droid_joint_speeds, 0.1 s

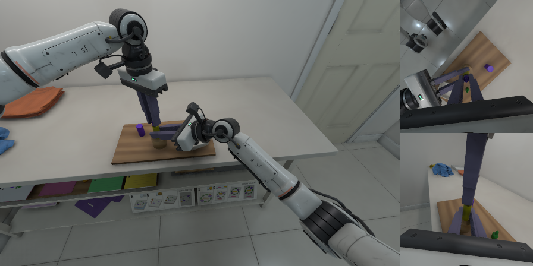R joints 40 7 -46 84 -117 46 -30, 551 166 74, 32 87 -38, 93 -36 -1, 21. L joints 92 28 -81 75 -91 100 -164, 549 164 129, 0 0 -100, 51 86 0, 17. Torso joints 279. Camera 151 2 471, 71 2 -70, 3 -100 0

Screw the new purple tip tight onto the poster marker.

[0.00, 0.00, 0.00, 0.00, 0.00, 0.00, 0.00, 1.00, 0.01, -0.02, -0.01, -0.04, 0.00, 0.02, -0.04, 0.75, 0.000]
